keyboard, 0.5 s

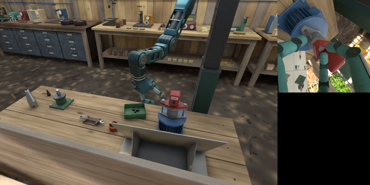R 99 469 655, 68 72 16, 70 -70 16, 33, tips 0 -46 153, 12 7 153, -12 7 152. Base. Camera 692, -1 56 83, 100 1 0

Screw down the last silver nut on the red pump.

> d14 f4 s6 q18 x1
